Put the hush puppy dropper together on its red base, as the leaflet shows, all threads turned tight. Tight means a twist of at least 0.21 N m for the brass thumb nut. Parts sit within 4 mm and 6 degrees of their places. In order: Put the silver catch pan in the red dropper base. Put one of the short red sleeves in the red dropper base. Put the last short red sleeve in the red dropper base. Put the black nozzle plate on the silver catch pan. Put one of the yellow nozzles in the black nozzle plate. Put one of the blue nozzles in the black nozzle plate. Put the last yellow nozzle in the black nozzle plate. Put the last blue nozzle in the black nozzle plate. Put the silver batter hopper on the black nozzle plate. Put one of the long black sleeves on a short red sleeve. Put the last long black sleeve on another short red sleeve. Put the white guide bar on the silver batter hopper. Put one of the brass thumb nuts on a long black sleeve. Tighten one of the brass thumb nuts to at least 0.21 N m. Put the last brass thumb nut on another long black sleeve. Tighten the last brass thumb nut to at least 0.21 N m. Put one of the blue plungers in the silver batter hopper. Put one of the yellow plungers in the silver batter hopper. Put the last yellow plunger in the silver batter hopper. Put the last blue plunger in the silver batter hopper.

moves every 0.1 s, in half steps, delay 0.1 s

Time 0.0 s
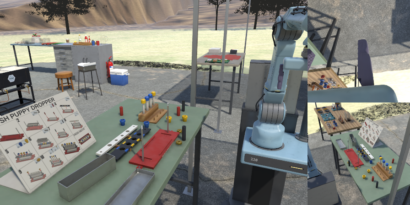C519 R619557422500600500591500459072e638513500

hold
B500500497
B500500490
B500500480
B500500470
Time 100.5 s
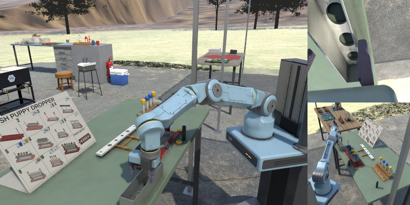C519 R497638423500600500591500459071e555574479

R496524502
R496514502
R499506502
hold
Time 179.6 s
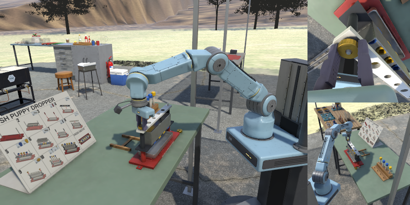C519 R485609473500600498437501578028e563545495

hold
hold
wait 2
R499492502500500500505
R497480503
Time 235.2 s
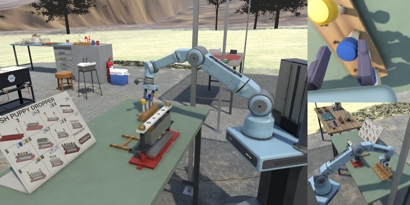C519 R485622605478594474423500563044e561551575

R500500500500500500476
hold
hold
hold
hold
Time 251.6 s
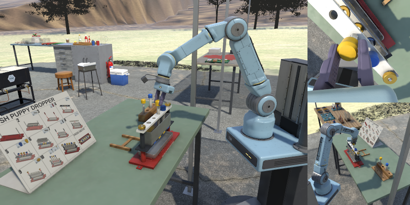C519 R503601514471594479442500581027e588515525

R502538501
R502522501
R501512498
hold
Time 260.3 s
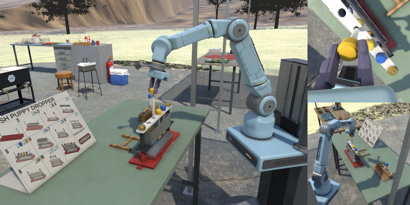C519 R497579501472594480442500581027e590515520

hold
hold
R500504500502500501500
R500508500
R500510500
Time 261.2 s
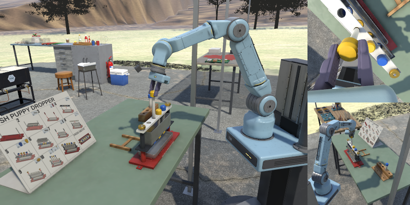C519 R497582501471594480442499581027e590515520

R500542500
R500556500
R500570500
R500572500
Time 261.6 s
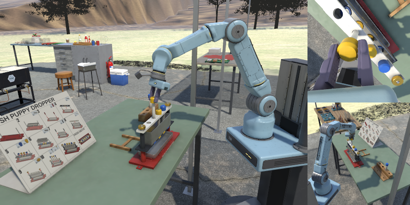C519 R497593501472594480442499581027e586517519

R500568500
R500550500
R500536500
R502522501
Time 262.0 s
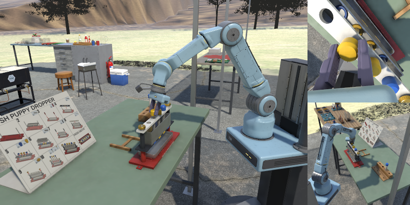C519 R497606501472594480442499581027e582520519

R500512500
R500504500
hold
hold
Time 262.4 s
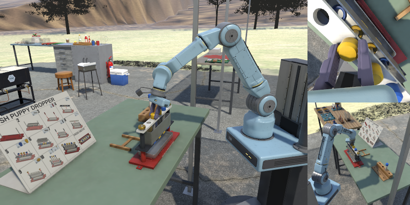C519 R497608501472594480442499581027e581520519

R500500500502500501512
hold
hold
hold
hold
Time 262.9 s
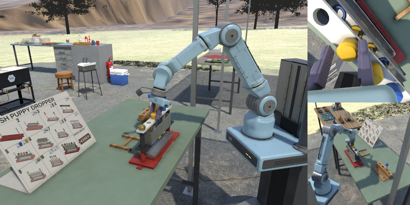C519 R497608501471594481442499581039e582520519

hold
R499492502500500500504
R498480506e505494512
R498460506
R498446509
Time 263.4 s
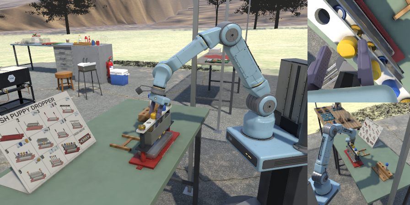C519 R496604502471594481442499581043e583519520

R499450517
R498462533
R498480558
R497496578
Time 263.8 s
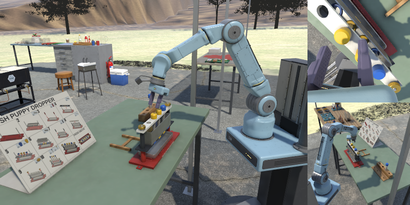C519 R496595509471594481442498581043e586517524

R494506594498500499500
R493508607
R493510610
R495510608
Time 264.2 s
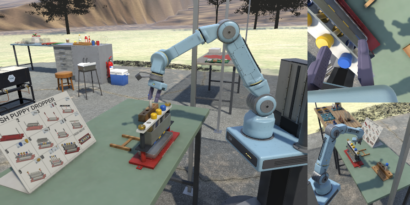C519 R495597532472594480442499581043e584518533

R494514605
R495518608
R493520610
R495520608
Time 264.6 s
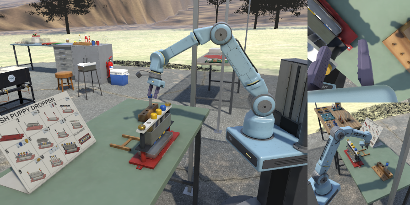C519 R493600556472594480442499581043e579521543

R494520605e479526558
R494522605
R495522608
R495520608
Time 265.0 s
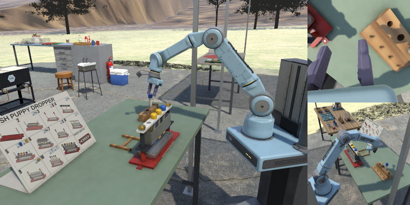C519 R492605579472594480442499581043e575527556

R493520610
R495520608
R494520603
R494520600
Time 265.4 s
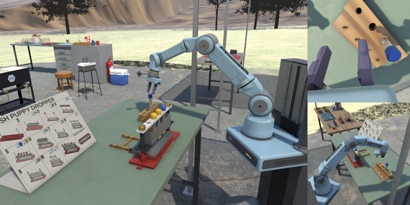C519 R491609602472594480442499581043e570538569

R494518584
R497512566
R498508543500500500500
R499506526
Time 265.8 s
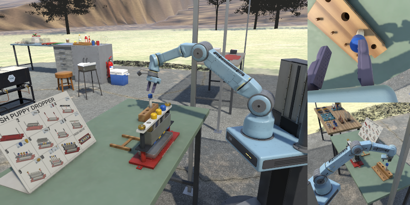C519 R490612618472594480441500581043e567547579

R499502510
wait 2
R500500500
R500502500
R502510501
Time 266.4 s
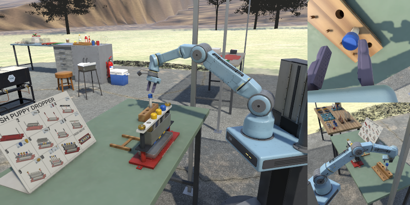C519 R490612619472594480442500581043e566548580

R502520501
R500522500
R500522500
R501524498
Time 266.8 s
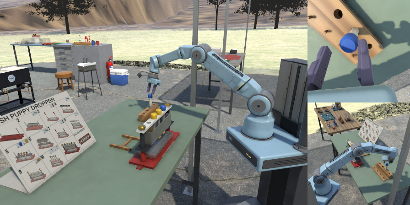C519 R490616619472594480442499581043e566549580

R501526498
R501522498
R503514497
R501506498
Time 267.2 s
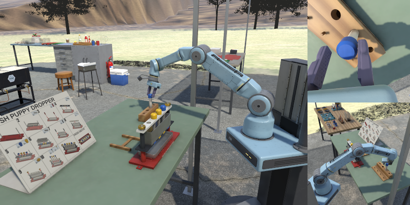C519 R490621619472594480442500581043e565550580

hold
hold
R500500500500500500476
hold
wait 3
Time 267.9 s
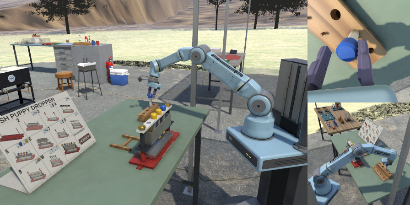C519 R490622619472594480442500581041e565550580

hold
hold
hold
hold
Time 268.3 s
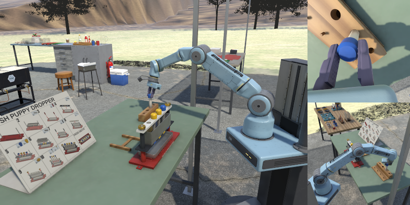C519 R490622619472594480442500581027e565550580

hold
R500490500
R500478500
R500460500
R501444498
R499432492e514478493
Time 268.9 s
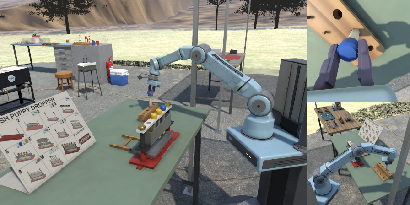C519 R490616619472594480442500581027e567547579

R500428482
R501442462
R499454439
R497464416
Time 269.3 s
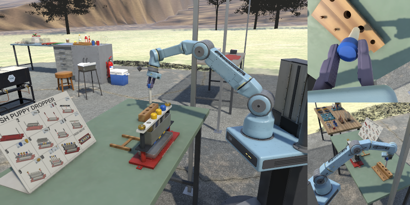C519 R490602612472594480442499581027e570540573

R501468403
R500468395
R501468396
R501468396
